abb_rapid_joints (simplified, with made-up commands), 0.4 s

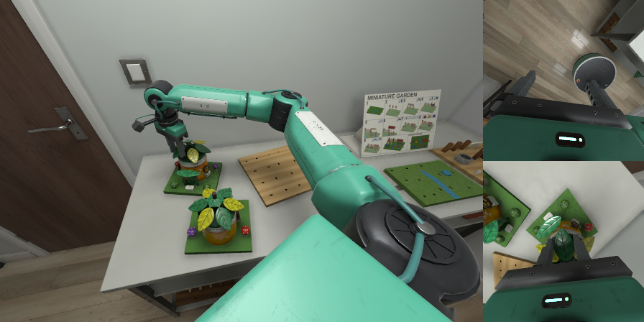R joints 89 33 -84 84 -92 95 124, 668 -179 176, 0 0 -100, 96 29 0, 40. L joints 31 115 -18 121 116 -92 21, 359 503 314, 0 0 -100, 0 -100 0, 110. Torso joints 595. Base. Head -38 42. Camera 120 -50 592, 58 -46 -67, -61 -79 0
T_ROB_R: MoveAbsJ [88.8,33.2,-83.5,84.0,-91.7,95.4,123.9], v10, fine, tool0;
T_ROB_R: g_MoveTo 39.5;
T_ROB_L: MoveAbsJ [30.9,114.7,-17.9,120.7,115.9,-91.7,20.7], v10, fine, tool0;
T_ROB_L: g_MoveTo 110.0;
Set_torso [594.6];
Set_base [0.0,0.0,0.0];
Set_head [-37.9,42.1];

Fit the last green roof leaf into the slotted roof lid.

T_ROB_R: MoveAbsJ [88.8,33.4,-83.5,84.2,-91.7,95.3,123.8], v10, fine, tool0;
T_ROB_R: g_MoveTo 29.5;
